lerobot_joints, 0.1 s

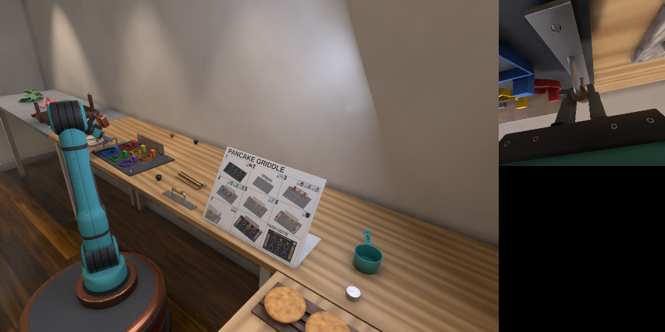R joints -66 3 109 -54 61 96, 476 534 62, 76 -6 -65, 8 100 1, 19. Base. Camera -375 -1085 695, 74 52 -43, 58 -81 3
{"j1.pos": -65.8, "j2.pos": 2.5, "j3.pos": 109.3, "j4.pos": -54.5, "j5.pos": 61.2, "j6.pos": 95.7, "grip.pos": 18, "forward.pos": 0.0, "left.pos": 0.0, "turn_left.pos": 0.0}

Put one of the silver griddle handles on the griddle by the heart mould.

{"j1.pos": -65.8, "j2.pos": 2.7, "j3.pos": 109.7, "j4.pos": -54.8, "j5.pos": 60.9, "j6.pos": 96.3, "grip.pos": 0, "forward.pos": 0.0, "left.pos": 0.1, "turn_left.pos": 0.0}
